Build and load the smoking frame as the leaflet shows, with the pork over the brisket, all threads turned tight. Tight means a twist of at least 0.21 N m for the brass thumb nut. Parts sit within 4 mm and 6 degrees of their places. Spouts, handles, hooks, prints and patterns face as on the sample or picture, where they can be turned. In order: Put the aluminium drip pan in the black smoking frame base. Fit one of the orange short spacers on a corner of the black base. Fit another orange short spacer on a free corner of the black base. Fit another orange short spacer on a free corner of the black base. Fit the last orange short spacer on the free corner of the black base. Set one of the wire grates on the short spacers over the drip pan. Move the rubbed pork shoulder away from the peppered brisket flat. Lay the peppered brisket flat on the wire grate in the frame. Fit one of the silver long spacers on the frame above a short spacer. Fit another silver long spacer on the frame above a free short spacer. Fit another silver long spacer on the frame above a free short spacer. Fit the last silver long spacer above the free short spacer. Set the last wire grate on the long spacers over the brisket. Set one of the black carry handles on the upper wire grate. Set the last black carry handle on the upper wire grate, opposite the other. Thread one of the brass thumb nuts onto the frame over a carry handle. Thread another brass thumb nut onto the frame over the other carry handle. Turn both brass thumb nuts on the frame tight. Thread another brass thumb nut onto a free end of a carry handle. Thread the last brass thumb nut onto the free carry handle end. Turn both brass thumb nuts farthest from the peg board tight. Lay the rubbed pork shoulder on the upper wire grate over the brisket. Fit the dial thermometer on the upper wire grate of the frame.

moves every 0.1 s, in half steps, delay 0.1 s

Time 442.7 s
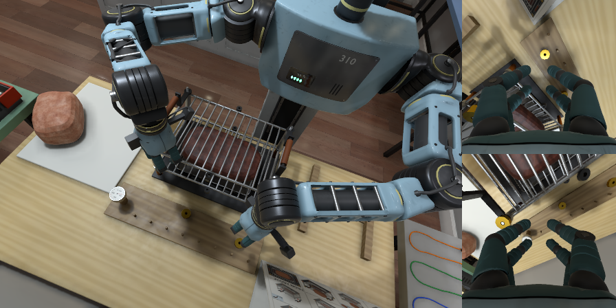C560 R477626313500600500572500431023t519480631i519520631m481520631r481480631e452593381 L533651278501600501425501434024t518520631i519480631m481480631r481520631e608593290

R539580454500392500500 L491602482497438501500
R539602454498392499500 L494576487497454501500
R540620454498392499500 L498546493497472501500
R540628454498392499500
R540630454498394499500 L502510501
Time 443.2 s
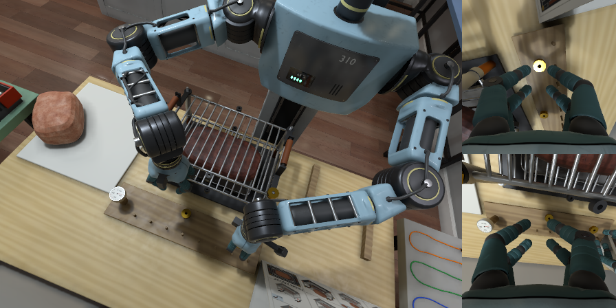C560 R484645303500600501600500495023t519480631i519520631m481520631r481480631e456601373 L531665275501600500448500415024t518520631i519480631m481480631r481520631e605599293

R538626456497398501500 L501502503500498500500
R531604464497416501500 L501500503
R523578474497438501500
R515546486497462501500
hold
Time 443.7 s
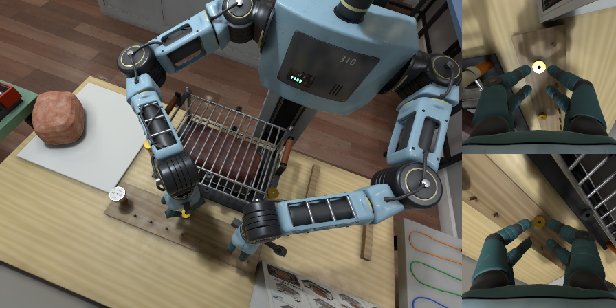C560 R489664296500600501589500546023t519480631i519520631m481520631r481480631e461607367 L531666275501600500449501414024t518520631i519480631m481480631r481520631e605599293

R504508499498492499500
hold
hold
hold
Re499512497 L504514501e499516502
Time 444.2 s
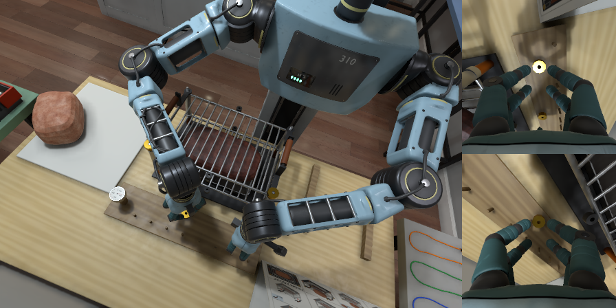C560 R490666296500600500587500549023t519480631i519520631m481520631r481480631e461608367 L531666275501600500449501414024t518520631i519480631m481480631r481520631e605599293

L504530499499500502500
L504558499499498502500
L504576499
L504574501499498502500
L504558501t500495500i500505500m500505500r500495500
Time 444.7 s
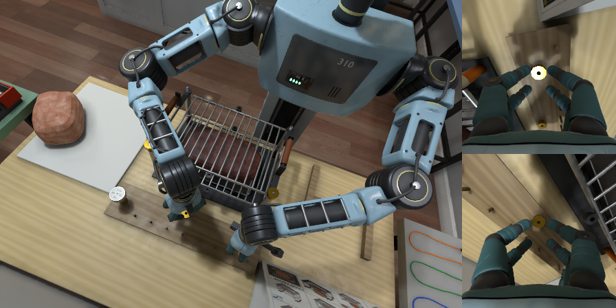C560 R490666296500600500587500549023t519480631i519520631m481520631r481480631e461609367 L531676275500600500450500414024t518520631i519480631m481480631r481520631e604605294

L504536501
Lt500495500i500505500m500505500r500495500
Lt500495500i500505500m500505500r500495500
L501502503t500495500i500505500m500505500r500495500
Lt500494500i500505500m500505500r500495500
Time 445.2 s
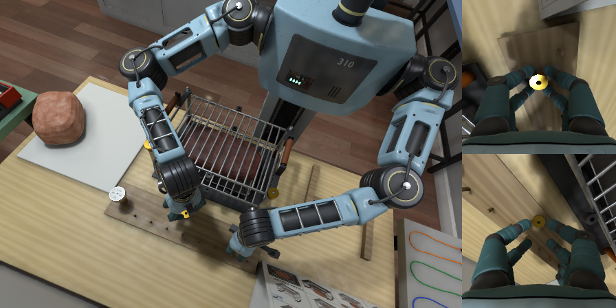C560 R490665296500600500587500549023t519480631i519520631m481520631r481480631e460609367 L531680275500600500450500414010t518513631i519487631m481487631r481513631e604607295

Lt500494500i500505500m500506500r500495500
Lt500494500i500505500m500501500r500495500
Li500501499m500502499r500499499
R502502501 L504502501t500496497i500505497m500507497r500495497
R502512501 L503496503t500493496i500510495m500513495r500490495
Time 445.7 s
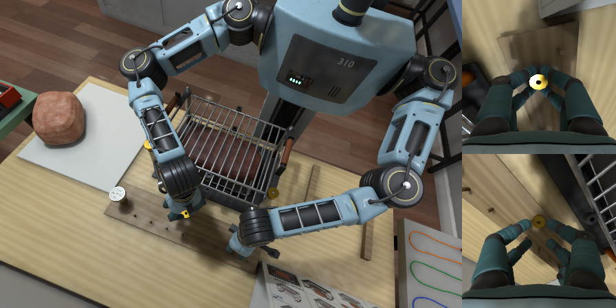C560 R490666296500600500587500549023t519480631i519520631m481520631r481480631e461609367 L531680275500600499450499414002t519508632i519490631m481488632r481509631e603607295

R503530499 L503484503t500492495i500513494m500515493r500487494
R503556499 L504466501t500493497m500513494
R504576499 L502450501
R504574501 L502450501
R504560501t500506500i500495500m500495500r500505500 L504458501
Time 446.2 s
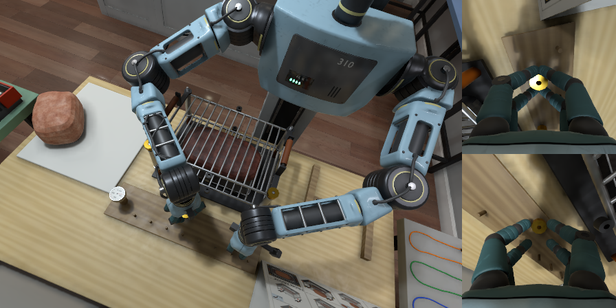C560 R490676296500600500587499549023t519480631i519520631m481520631r481480631e462613367 L531675275500600500450500414000t519506630i519493630m481493630r481507630e605605294

R502536501 L504472501
Rt500506500i500495500m500495500r500505500
Rt500506500i500495500m500495500r500505500
R502498501500500500500t500506500i500495500m500495500r500505500 L502500501
R500498500t500506500i500495500m500495500r500505500
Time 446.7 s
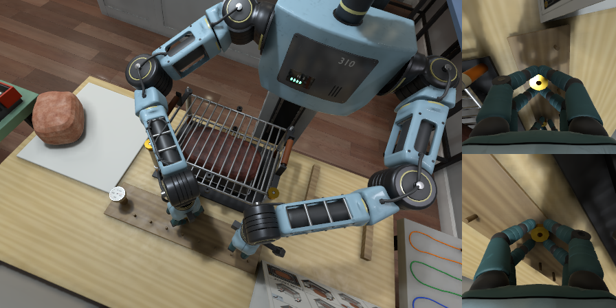C560 R489679295500600499587500549007t519490632i519513631m481513631r481487631e463614367 L532671275500600500450500414000t519506630i519493630m481493630r481507630e605603293

Rt500502500i500499500m500495500r500505500
Rt500500499m500499500r500505500
Rt500503499i500497499m500498499r500501499
R500500500500500500500t500506498i500493498m500494498r500505498
Rm500493497e497490495
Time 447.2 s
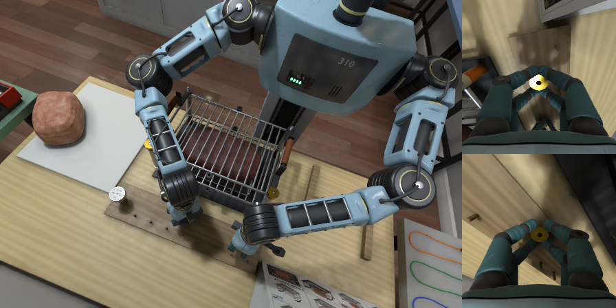C560 R489679295500600499587501549004t519492631i519512631m481511632r481490631e463614366 L532671275500600500450500414000t519506630i519493630m481493630r481507630e605603293

Re494482492
Rr500504498e492474491
Ri500493497
Rr500504498
L503498503
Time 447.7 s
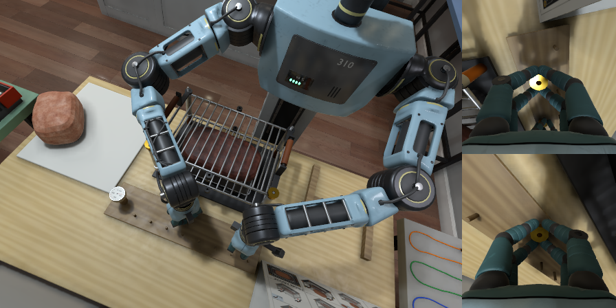C560 R489679295500600499587500549002t519493631i519512631m481509631r481491631e462610366 L532671275500600500450500414000t519506630i519493630m481493630r481507630e605603293

Ri500494498m500496499
R502496501t499505498i500492497m500494498r500506498 L502498501
R502484501t499508496i500487494m500489495r500511495 L502484501
R502464501t499509496i500486493m500488494r500513494 L504464501
R501430503i500488495m500489495r500511495 L503430503
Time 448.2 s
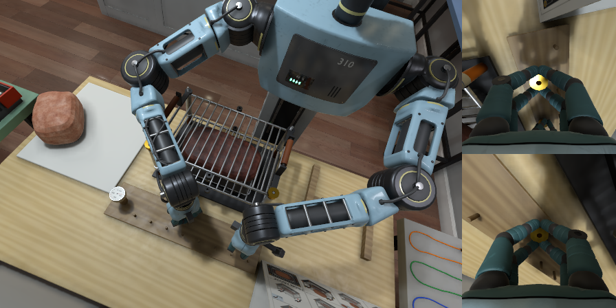C560 R489677294500600499587500549000t519495630i519508630m481507630r481493630e461610366 L531670274500600500450500414000t519506630i519493630m481493630r481507630e605602293

R503398503 L503400503
R504376501 L504376501
R502368501 L502368501
R502384501 L502384501
R503408503 L501408503
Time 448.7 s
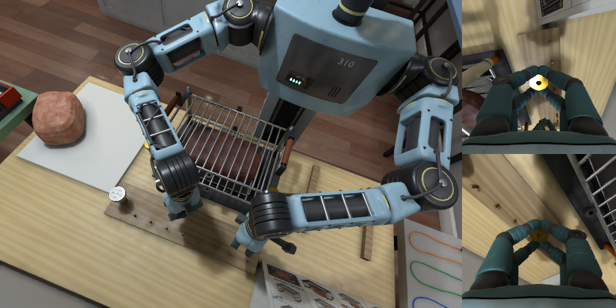C560 R489656295500600498587501549000t519495630i519508630m481507630r481494630e459603366 L531649274499600499450499413000t519506630i519493630m481493630r481507630e607593290

R503440503 L503442503
hold
hold
hold
hold
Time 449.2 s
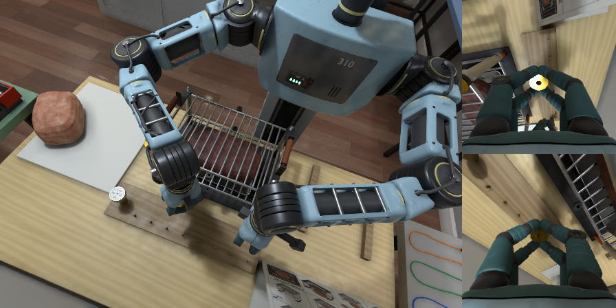C560 R489649295500600499587500549000t519495630i519508630m481507630r481494630e458601365 L531642275500600500450500414000t519506630i519493630m481493630r481507630e607590290

hold
R509488505500490500500 L516494501500488500500
R520474511500476500500 L532488500500474500500
R536450518500452500500 L562476497500450500500
R552428528499430502500 L590468496500428500500
R566414537499410502500 L613460496500408500500
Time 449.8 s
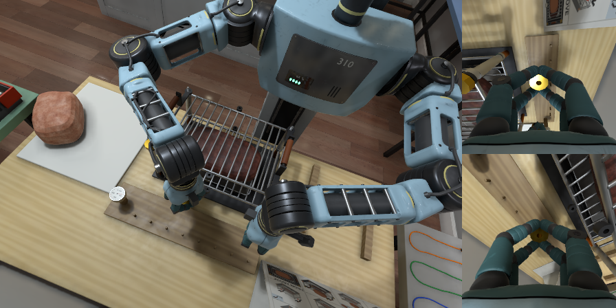C560 R494642297500600499573501569000t519495630i519508630m481507630r481494630e458599365 L540638274500600500474499403000t519506630i519493630m481493630r481507630e614589288

R576410544499400502500 L624458495500398500500
R585426554502396501500e504474480 L630456497503392499500
R592444565502394501500e504470482 L630454497503392499500
R595462574502392501500e500466487 L630454495503390499500
R597472583502392501500e503472486 L630454495503390499500
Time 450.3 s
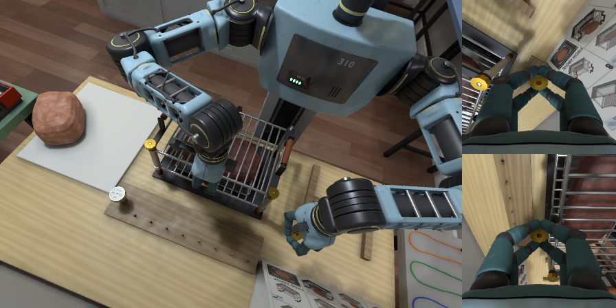C560 R508630306500600498520502598000t519495630i519508630m481507630r481494630e458593362 L562631273499600500535500407000t519506630i519493630m481493630r481507630e637588286

R593470588500394500500e505468485 L630454495503390499500
R585466585500400500500e506464483 L630454497503390499500
R568468573500418500500e505470485 L628454496503392499500
R549474556503438499500e507480485 L621458496503398499500
R530484535e506488489 L600464498501414498500
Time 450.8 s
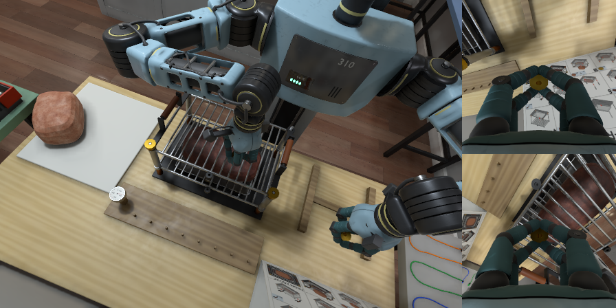C560 R524624322500600498457502590000t519495630i519508630m481507630r481494630e459588359 L588622272499600500591501458000t519506630i519493630m481493630r481507630e658585292

R515490518503482499500 L575474498501436498500
R506496508 L544484500501460498500
L523490501
hold
hold
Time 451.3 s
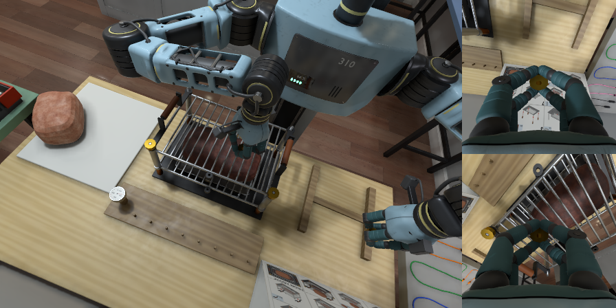C560 R525623323501600499453501588000t519495630i519508630m481507630r481494630e460587359 L595619272499600500598501480000t519506630i519493630m481493630r481507630e666584296

hold
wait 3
L497500503
hold
hold
hold
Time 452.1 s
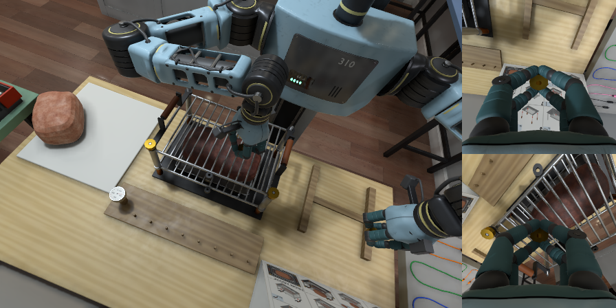C560 R525623323501600499453501588000t519495630i519508630m481507630r481494630e460587359 L595619272500600500598500480000t519506630i519493630m481493630r481507630e665584296

hold
B498498501
B494493503
B487484507
B479475510
B472467513
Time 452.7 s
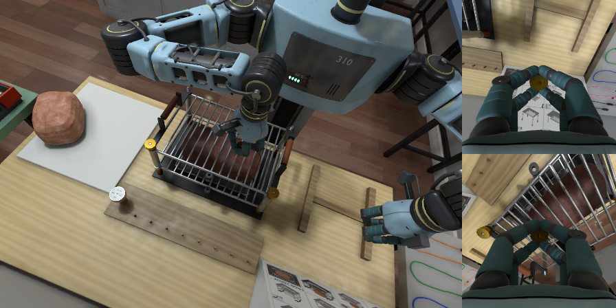C560 R523623328501600499451501587000t519495630i519508630m481507630r481494630e456587363 L594620277499600501598501482000t519506630i519493630m481493630r481507630e663584303

B466461516
B462455519
B458450521
B456447522
B455446522
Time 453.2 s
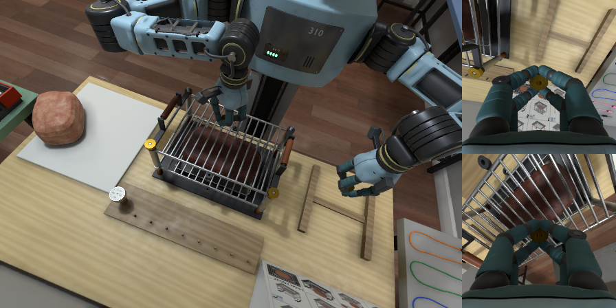C560 R512623351501600499445501584000t519495630i519508630m481507630r481494630e443587381 L585619306499600500599501488000t519506630i519493630m481493630r481507630e653584335

B455446522
B456448521
B458450520
B462455519
B467460517
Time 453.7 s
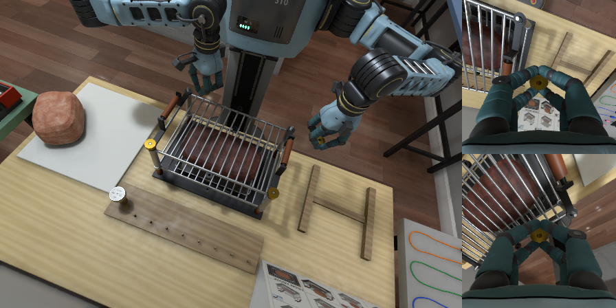C560 R496623375501600499439501580000t519495630i519508630m481507630r481494630e426587400 L573619336500600500600500496000t519506630i519493630m481493630r481507630e639584370

B473468514
B479475510
B486484507
B493492503
hold
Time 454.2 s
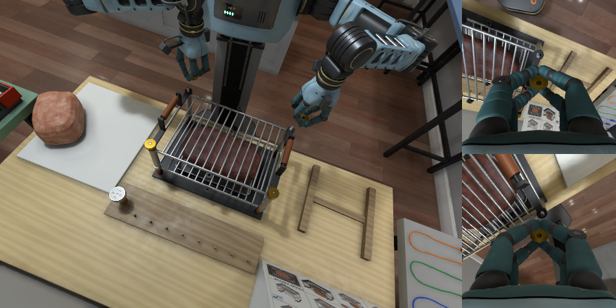C560 R489623386501600499437502577000t519495630i519508630m481507630r481494630e418587408 L567619349500600500600500499000t519506630i519493630m481493630r481507630e632584385

hold
hold
hold
hold
hold
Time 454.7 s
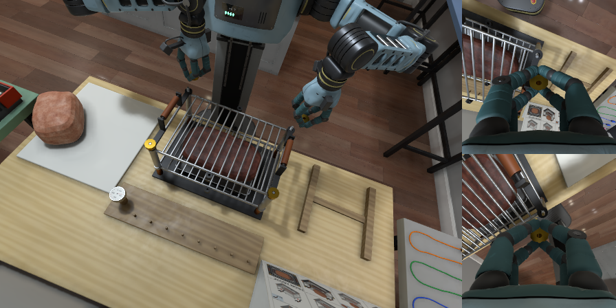C560 R490623385501600499437501577000t519495630i519508630m481507630r481494630e418587408 L568619348500600500600500499000t519506630i519493630m481493630r481507630e632584385

hold
hold
L498508506
L495516509
L494526511499500502500
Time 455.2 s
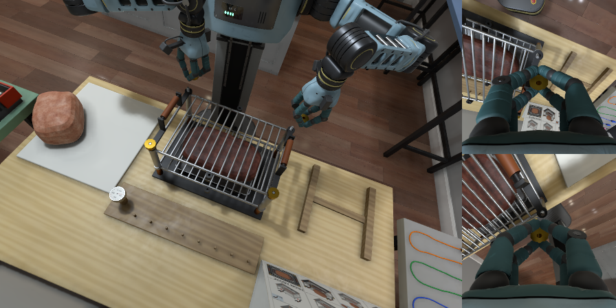C560 R489623385501600499437501577000t519495630i519508630m481507630r481494630e418587408 L568620348500600500600500499000t519506630i519493630m481493630r481507630e632584385

L495530509
L498522506
hold
hold
hold
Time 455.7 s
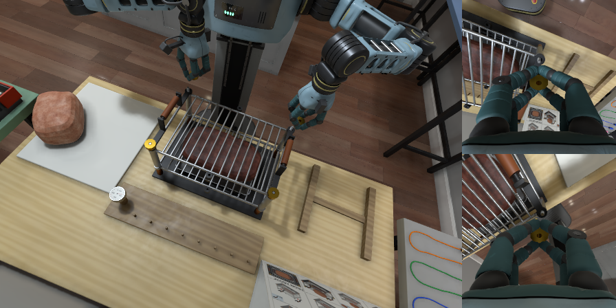C560 R489623385501600499437501577000t519495630i519508630m481507630r481494630e418587408 L567624349499600500600501499000t519506630i519493630m481493630r481507630e633586386

hold
R494508500 L499510508
R488520498 L499520515
R480534496499500502500 L499536521
R475542494 L498542525503500499500
R476542496497498503500 L499542523
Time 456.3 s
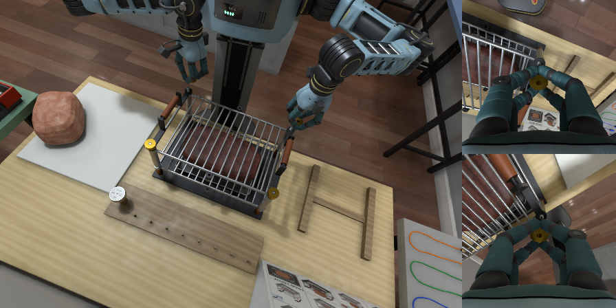C560 R487628384500600499437501577000t519495630i519508630m481507630r481494630e417588410 L567629352499600501600501499000t519506630i519493630m481493630r481507630e634587387

R484538499 L499538516
R492530499 L501530509
R497524501 L501524504
R499516502
hold
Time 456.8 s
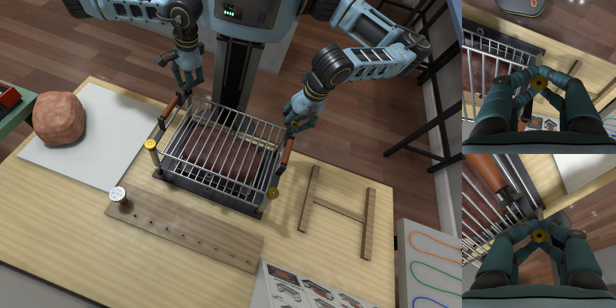C560 R485634384500600498436501577000t519495630i519508630m481507630r481494630e415591412 L567635353499600501600501499000t519506630i519493630m481493630r481507630e635589388

hold
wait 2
R499502502503502499500 L499502502498500499500
R499504502504510499500 L499506502496508499500
R499506502504548499500 L499506502496548499500
R499504502503590499500 L499504502498594499500
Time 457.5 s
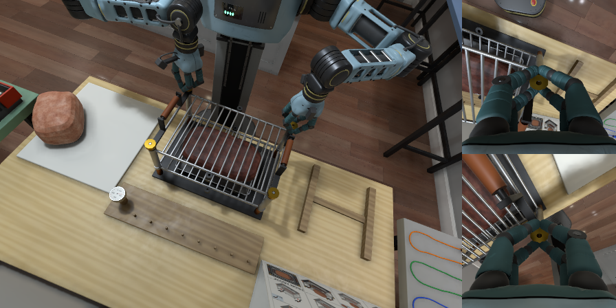C560 R485634384500600499438500579000t519495630i519508630m481506630r481494630e415592412 L567635353500600500600500497000t519505630i519494629m481493630r481507630e635590388

R501502503500626500500 L499500502500632500500
R501502503500646500500e500502500 L499500502500652500500
R501500503500654500500 L499500502500660500500
R501500503500658500500 L499500502500664500500
R501500503500658500500 L499500502500664500500
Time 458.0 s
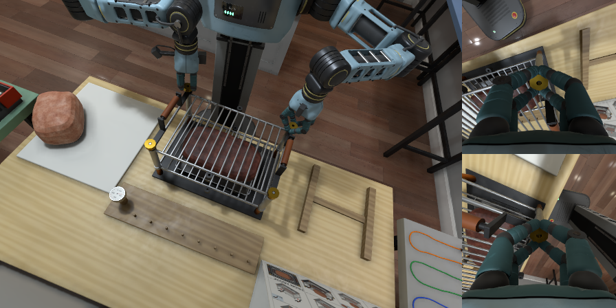C560 R485635384500600500516500599000t519495630i519508630m481506630r481494630e415592412 L567636353500600500563500422000t519505630i519494629m481494629r481507630e635590388

R501502503500658500500e501498498 L499500502500666500500
R501502503500658500500 L499500502500664500500e499494497
R501502503500658500500 L499500502500664500500
R501500503500658500500 L499500502499664502500
R501500503500658500500 L499500502499666502500
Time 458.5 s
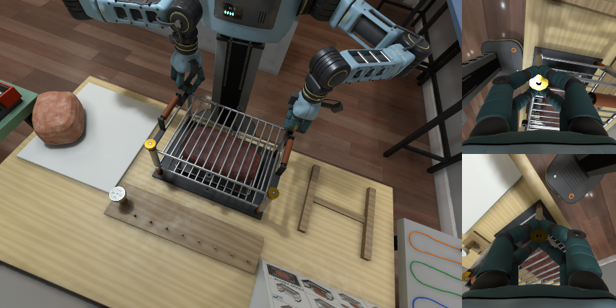C560 R485635384500600500593500537000t519495630i519508630m481506630r481494630e415592412 L567636353500600501461501408000t519505630i519494629m481494629r481507630e635589387

R501500503500660500500 L499500502499666502500
R501502503500660500500 L499500502500666500500
R501502503498660499500 L499500502500664500500
R501502503498658499500e499500502 L499500502500664500500e503496499
R501502503498658499500 L501500503499664502500
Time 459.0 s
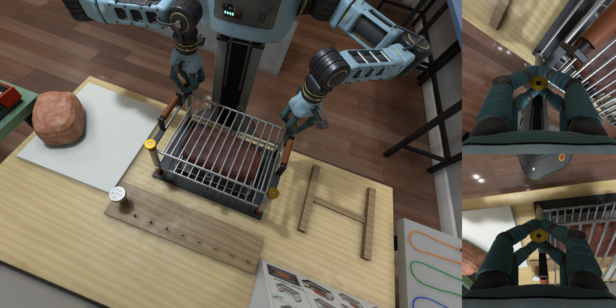C560 R485635384500600500579500439000t519495630i519508630m481506630r481494630e415593412 L567636353500600501400500492000t519505630i519494629m481494629r481506629e634589387

R501502503501658498500 L501500503499664502500
R501500503501658498500 L499500502500664500500
R501500503500658500500 L499500502500664500500
R501502503500658500500e500500500 L500500500500666500500
R501502503500658500500 L500500500500666500500
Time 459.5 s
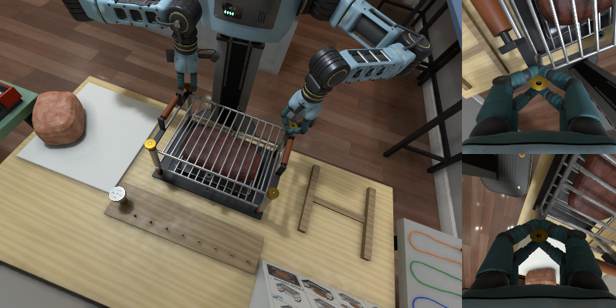C560 R485635384500600500488500401000t519495630i519508630m481506630r481494630e415593412 L567636353500600500446500584000t519505629i519494629m481494629r481506629e635589388

R501502503500658500500 L500500500500664500500
R501502503500658500500 L500500500500664500500
R501502503500660500500 L500500500500664500500
R501502503500652500500e501500498 L499500502500656500500e500494500
R501500503500614500500 L499500502500616500500
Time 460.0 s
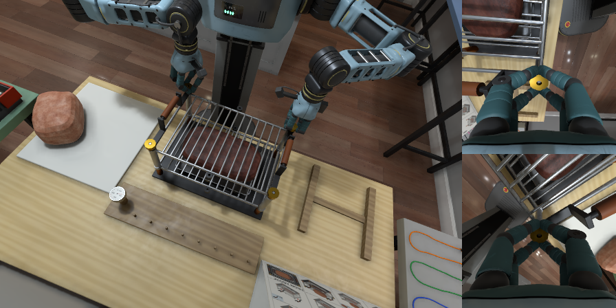C560 R485635384500600500409500459000t519495630i519508630m481506630r481494630e415594412 L567636353500600500549500587000t519505630i519494629m481494629r481506630e635589388

L499500502500570500500
hold
hold
hold
hold
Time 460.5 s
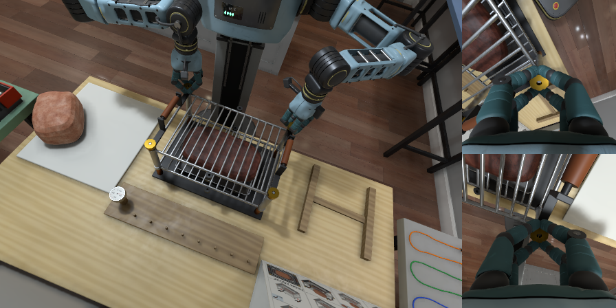C560 R485635384500600500400500497000t519495630i519508630m481506630r481494630e415593412 L567636353500600500579500561000t519505630i519494629m481494629r481506630e635588388

R501502503500496500500 L499500502500496500500m500509496
R501502503500486500500t499503498i500493497m500494497r500505497 L499500502500486500500t499499499i500506498m500505498r500494498
R501502503500446500500t499495500i500502500m500503500r500497500 L499498502500446500500t499506500i500497500m500496500r500503500
R501500503500404500500t499489501i500508501m500510501r500490501 L499496502500402500500t499511501i500490501m500490501r500510501
R501500503500368500500t499488501i500509501m500511501r500489502 L501494503500368500500t500511501i500488501m500489501r500511501
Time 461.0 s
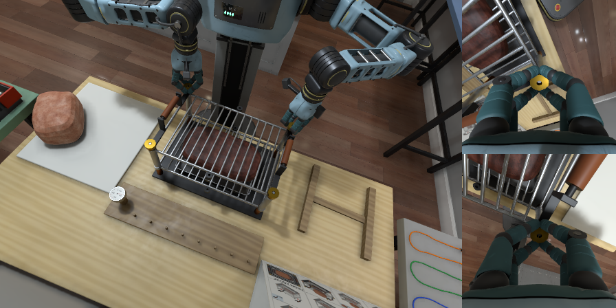C560 R485635384500600500403500477003t519491630i519510630m481509630r481491630e415593412 L567636353500600500565500576002t519510630i519492629m481491629r481509630e635588388

R499500502500348500500t500490501i500509501m500511502r500489502 L501494504500350500500t500509502i500488502m500489502r500511502
R499498502500342500500t500496500i500504500m500508501r500495501e501492498 L501494504500344500500t500503501i500494501m500495501r500508501
R499498502500340500500t500499500i500501500m500502500r500499500 L499496504500340500500i500499500m500499500r500502500
R499498502500340500500t500501500m500499500 L499498502500340500500t500499500i500501500m500501500r500499500e500498500
R499500502500340500500 L499500502500338500500
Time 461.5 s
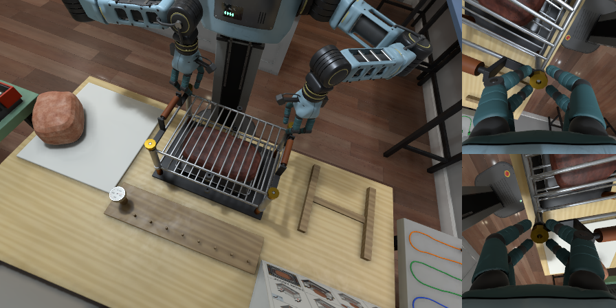C560 R485635384500600500468500405019t519482631i519518631m481519631r481482631e415593412 L567635353500600500470500596019t519518631i519482631m481482631r481519631e635589388

R499498502500340500500t500501500 L499500502500340500500r500498500
R499500502500340500500m500499500 L501500503500338500500
R499500502500338500500 L499498502500340500500
R499500502500338500500 L499498502500340500500e497496497
R499500502500338500500 L499498504501340498500
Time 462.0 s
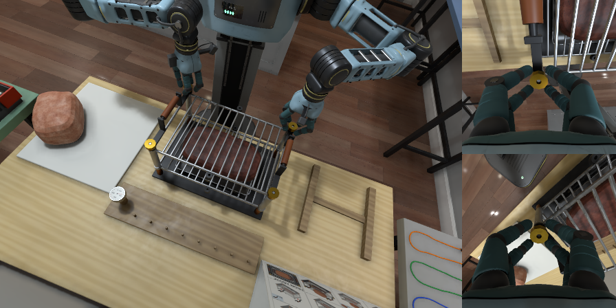C560 R485635384500600500574500433018t519483631i519518631m481517631r481483631e415592412 L567635353500600500401500511018t519517631i519483631m481483631r481517631e635589388

R499498502500340500500e500500500 L499500504501338498500
R499498502500340500500 L499498502501338498500
R501498503500340500500 L499500502500340500500
R501500503500340500500 L499500502498340499500
R501500503500340500500 L499500502498340499500
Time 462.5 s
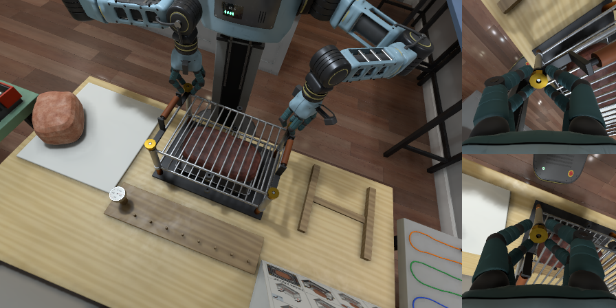C560 R485635384500600500598500521018t519483631i519518631m481517631r481483631e415592412 L567635353500600500434500425018t519517631i519483631m481483631r481517631e635588388

R501500503500338500500e501496498 L499498502500338500500
R499500502499338502500 L499498502500338500500
R499500502499338502500 L499498502500340500500
R499498502500340500500 L501498503500340500500
R501498503500340500500 L501500503500340500500e500498500
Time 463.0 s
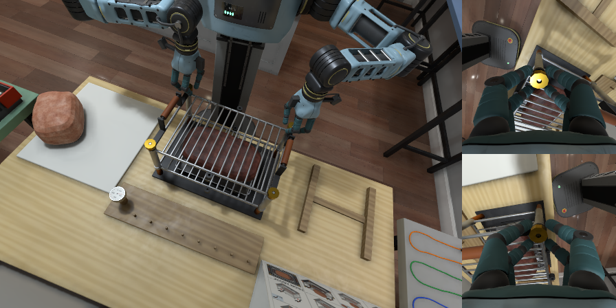C560 R485635384500600500529500596018t519483631i519518631m481517631r481483631e415592412 L567635353500600500533500405018t519517631i519483631m481483631r481517631e635589388

R501498503500340500500 L501500503500340500500
R499500502500340500500 L499500502502340501500
R499500502500346500500t500505500i500495500m500495500r500505500 L499498502500346500500t500494500i500504500m500505500r500495500
R499500502500380500500 L499498502500380500500
R499498502500422500500t500505500i500495500m500495500r500505500 L499500502500422500500t500494500i500505500m500505500r500495500
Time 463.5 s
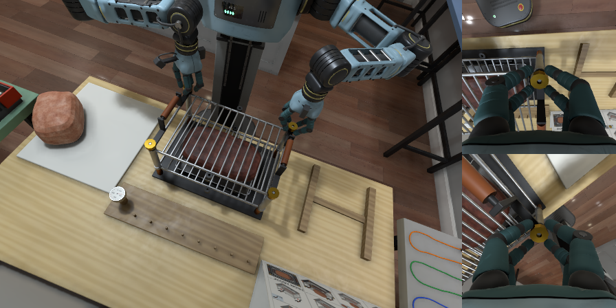C560 R485635384500600500434500575012t519486631i519514631m481514631r481486631e415592412 L567635353500600500597500477012t519513631i519485631m481486631r481514631e635589388

Rt500505500i500495500m500495500r500505500 Lt500494500i500505500m500505500r500495500
R499500502498496499500t500505500i500499500m500495500r500505500 L499500502500494500500t500499499i500505500m500505500r500495500
R499500502498544499500t500499500m500495500r500505500e497496501 L499500502500544500500i500505500m500499500r500499500
R501502503500590500500t500499500i500500499m500495500r500505500 L499500502500590500500i500505500m500499499e499494497
R501502503500628500500t500502499i500497499m500498499r500501499 L499500502500630500500i500505500r500501499
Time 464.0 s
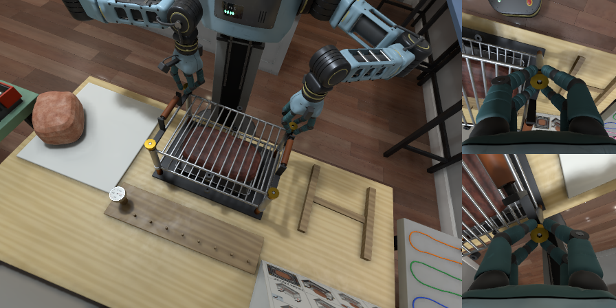C560 R485635384500600500435500576008t519488631i519513631m481509632r481492632e415592412 L567635353500600500597500476004t519511631i519491631m481488631r481511632e634589388

R499502502500650500500t500507498i500492497m500494497r500505497 L501500503500650500500t500497499i500503498m500506498r500494498
R499502502500658500500t500510496i500488495m500490494r500509495 L501500503500658500500t500494498i500507496m500511497r500489496
R499500502500662500500t500510496i500486495m500488494r500511495e500496500 L499500502500662500500t500491497i500511494m500514495r500485494
R501500503500662500500r500511495 L499500502500662500500
R501498503500664500500i500489495 L499498502500664500500i500511495
